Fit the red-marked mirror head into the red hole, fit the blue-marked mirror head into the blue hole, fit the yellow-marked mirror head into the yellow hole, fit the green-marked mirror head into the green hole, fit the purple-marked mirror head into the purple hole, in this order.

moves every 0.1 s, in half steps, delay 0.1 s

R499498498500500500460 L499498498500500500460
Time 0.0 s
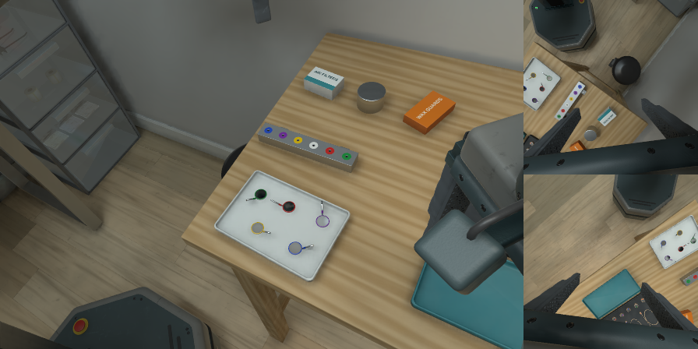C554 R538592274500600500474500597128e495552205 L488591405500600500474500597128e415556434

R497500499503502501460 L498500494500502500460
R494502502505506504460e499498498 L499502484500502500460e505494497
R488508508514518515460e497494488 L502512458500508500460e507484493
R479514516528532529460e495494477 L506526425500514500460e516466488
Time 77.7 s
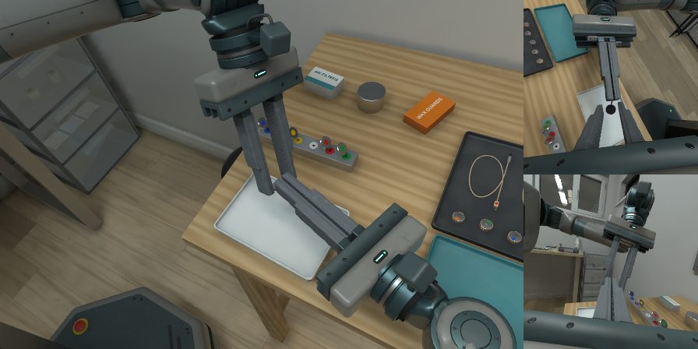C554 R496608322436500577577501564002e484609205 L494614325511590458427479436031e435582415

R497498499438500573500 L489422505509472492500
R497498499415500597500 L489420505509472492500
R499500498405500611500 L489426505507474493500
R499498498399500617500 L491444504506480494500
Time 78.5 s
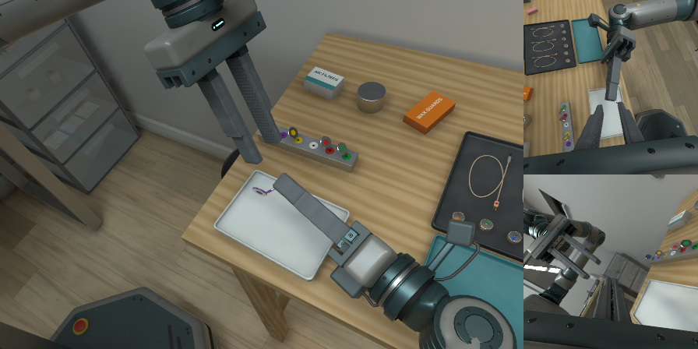C554 R495608322436500577521596518002e489595202 L492596326526591468442488419031e437569416

R499498498395500622500 L497496499
R497498499395500622500e519438511
R497498499397500621500
R497498499399500617500
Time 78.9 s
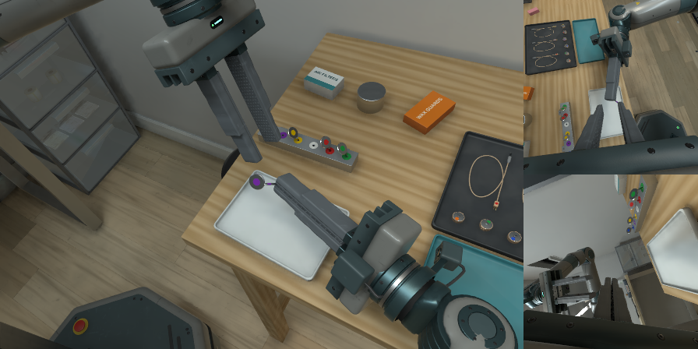C554 R496608322436500577457583464002e492586202 L492596326526591468443488419031e437569416

R499498498407500610500
R499498498426500585500 L499504498
R499498498450500559500 L502510496
R498498501473500532500 L505522492
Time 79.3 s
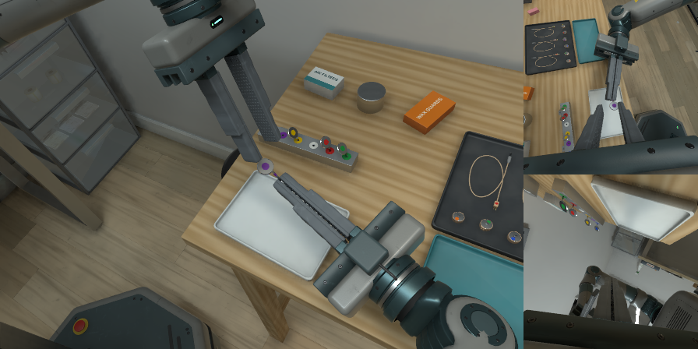C554 R496608322436500577424519437002e494577204 L492596326526591468443488419031e437569416

L509532487
L509532487
R497498499 L505526490
hold
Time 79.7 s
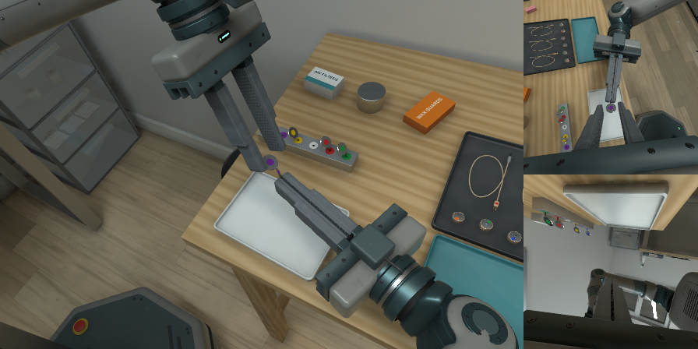C554 R496608322436500577423500436002e494576204 L493600325526591468443488419031e438572415

hold
hold
hold
L499500498500500500469
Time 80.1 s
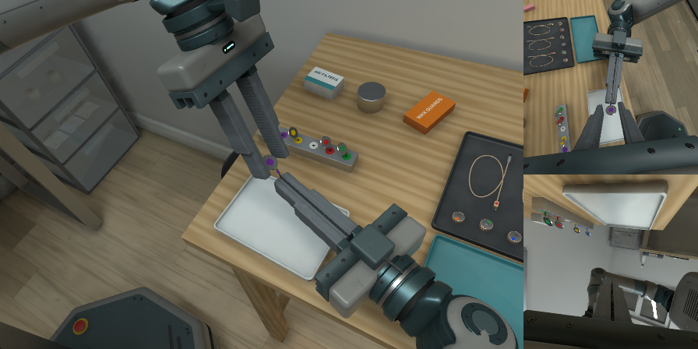C554 R496608322436500577423500436002e494576204 L493602324526591468443488419031e438573414

hold
hold
hold
R497498499500498500514
R497498499500498500512
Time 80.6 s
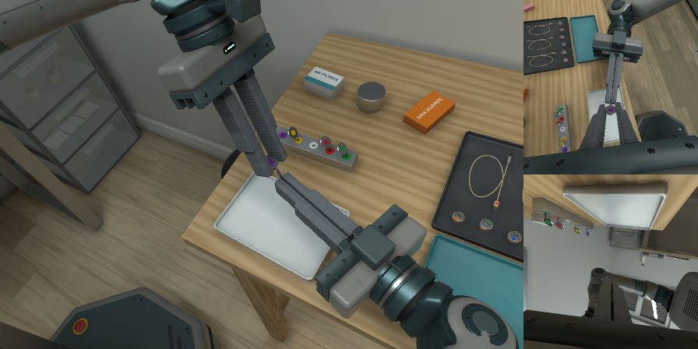C554 R496608322436500577423500436002e494576204 L493602324526591468443488419021e438573414

hold
hold
R501498494 L498498504
R509498485 L496498512
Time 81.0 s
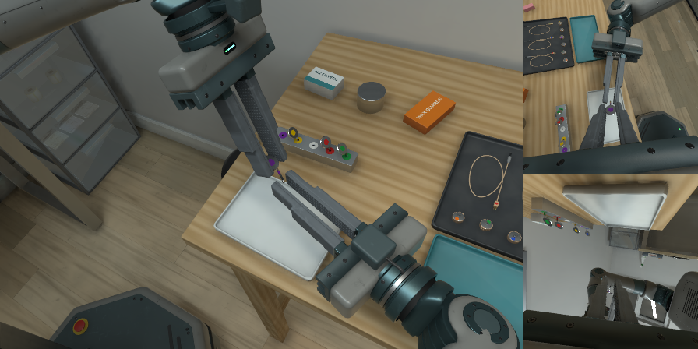C554 R496608322436500577423500436014e494576205 L494602324526591468443488419021e438573414

R528498463 L497498535
R552498436e498498489 L496498567
R572498413496502498500e499492484 L497504599505500504500
R584498398494500494500e500488488 L496514626511498510500
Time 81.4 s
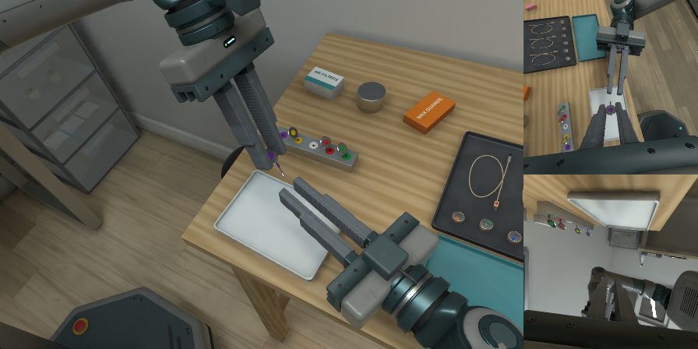C554 R499608317436500576424500436014e494576203 L493602328526591468443488419021e435573417

R587498392490500492500e498482489 L497530643521496518500
R587498392485500488500 L496550650528494525500
R578498403483500485500 L496568645533494529500
R559498426480500484500 L495582636534494531500
